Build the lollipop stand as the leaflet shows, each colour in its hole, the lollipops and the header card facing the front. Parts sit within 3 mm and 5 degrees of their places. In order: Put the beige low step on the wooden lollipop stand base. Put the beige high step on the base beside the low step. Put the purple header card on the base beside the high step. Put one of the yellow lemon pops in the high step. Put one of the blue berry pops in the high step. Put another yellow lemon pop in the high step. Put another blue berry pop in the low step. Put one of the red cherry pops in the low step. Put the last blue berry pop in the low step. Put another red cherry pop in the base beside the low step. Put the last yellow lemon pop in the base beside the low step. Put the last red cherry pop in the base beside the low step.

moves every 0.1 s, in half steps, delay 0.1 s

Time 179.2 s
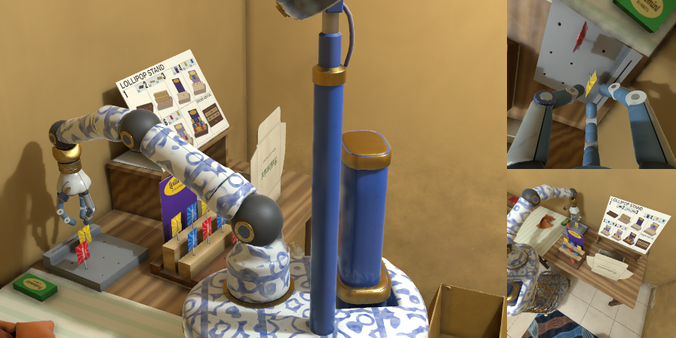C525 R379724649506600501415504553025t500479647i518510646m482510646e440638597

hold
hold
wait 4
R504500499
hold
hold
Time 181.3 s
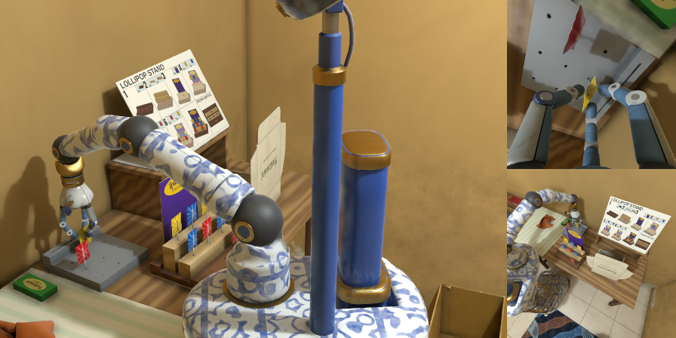C525 R379734649505600502415503552025t500479647i518510646m482510646e439642598

Rt500505500
Rt500504500i496498500m504498500
Rt500504500i496498500m504498500
Rt500505500i496498500m504498500
Rt500501499i498499499m502499499
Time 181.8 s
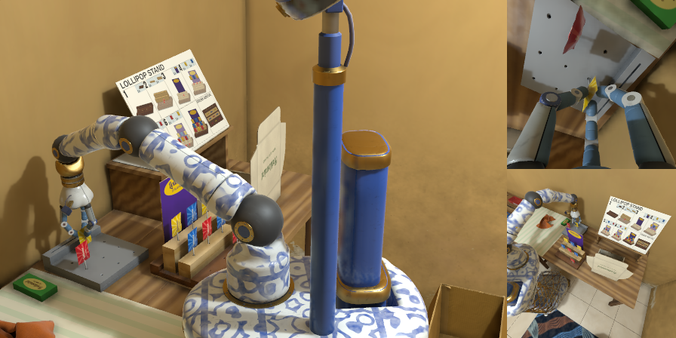C525 R379734649505600502415503552013t500487647i513508647m487508647e439642598

Rt500504497i494496496m505496496
Rt500507496i491493494m509493494
Rt500509496i491493495
hold
Rt500509496m504495498
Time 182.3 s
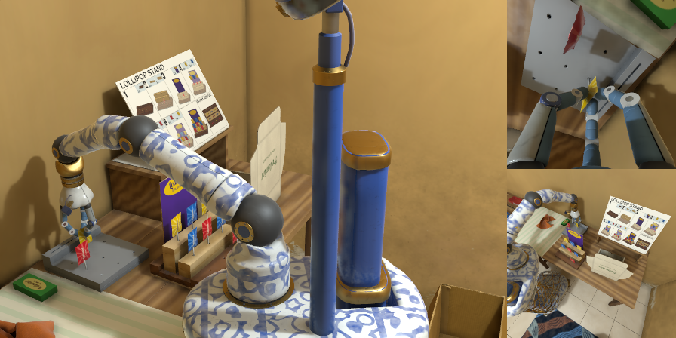C525 R379734649505600502415503552008t500487646i510507646m491507645e439642598

Rm503495498
hold
Ri494492495
R504494499
R506482499
R508468500
R512460500t500506497i498494498m499496500
